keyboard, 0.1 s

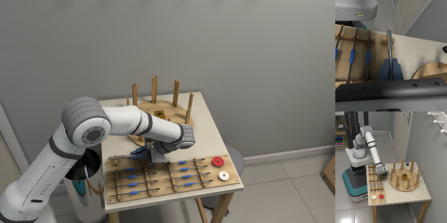R -69 849 650, -75 65 11, -19 -37 91, 7. Camera 880, 4 69 73, 100 -6 0

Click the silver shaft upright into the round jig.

> r19 l1 x7
